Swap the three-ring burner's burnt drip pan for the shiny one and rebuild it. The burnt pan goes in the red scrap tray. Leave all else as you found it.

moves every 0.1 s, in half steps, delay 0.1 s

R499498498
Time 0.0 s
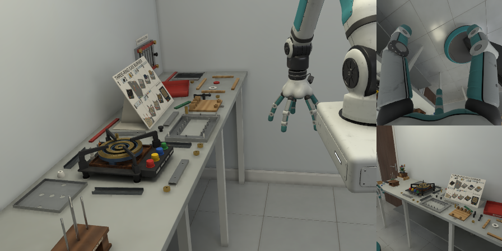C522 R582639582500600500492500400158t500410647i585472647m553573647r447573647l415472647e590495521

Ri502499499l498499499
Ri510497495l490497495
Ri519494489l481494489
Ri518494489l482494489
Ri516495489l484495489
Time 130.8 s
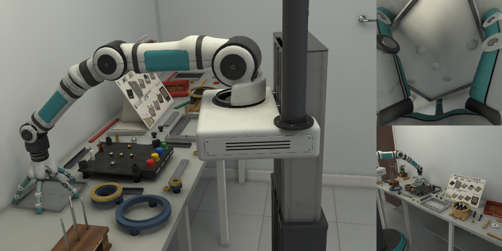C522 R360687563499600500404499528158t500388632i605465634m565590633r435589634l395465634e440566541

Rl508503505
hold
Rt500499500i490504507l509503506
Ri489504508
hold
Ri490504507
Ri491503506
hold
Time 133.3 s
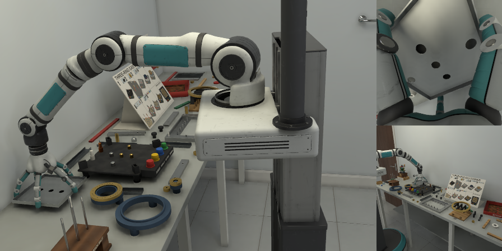C522 R360680563499600500404499528158t500390633i599468637m557586638r443585638l402468638e441559541

R502462499
R500478500
Rm487472510r513472510l526507510
hold
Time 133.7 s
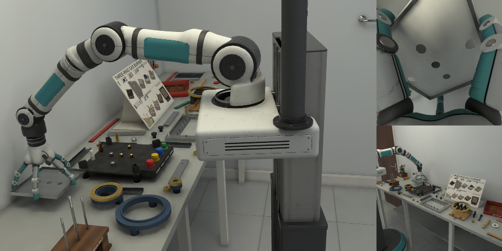C522 R360673563499600500404499528158t500390633i599468637m557586638r443585638l402468638e442552540

hold
R504482502
R508464505
R518448514m488472510r512472510
R536442527
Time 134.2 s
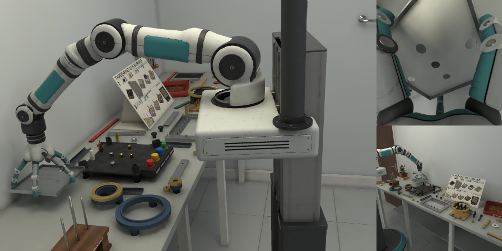C522 R361669564499600500404499528158t500390633i599468637m557585638r443584638l402468638e443546541

R557452549
R577470567
R591484578
R597488583502500499500
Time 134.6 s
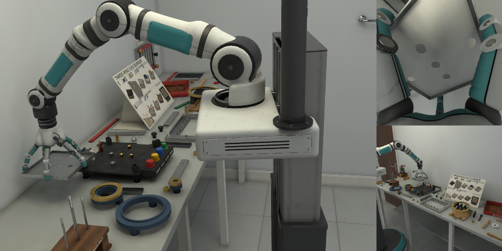C522 R374660575499600500404499528158t500389632i599468637m557585638r443584638l402468638e451532548

R600490584i473508511m489472510r511472510l526507510
R600490584
R600490584500500500500
R597490583
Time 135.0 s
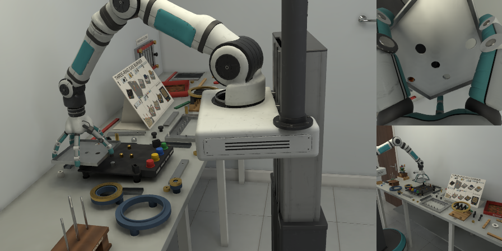C522 R393659591499600501404499528158t500389632i599468637m557585638r443584638l402468638e458525555

R590490576502498499500
R578494565
R555510546t500525512m490472510r510472510
R533528527
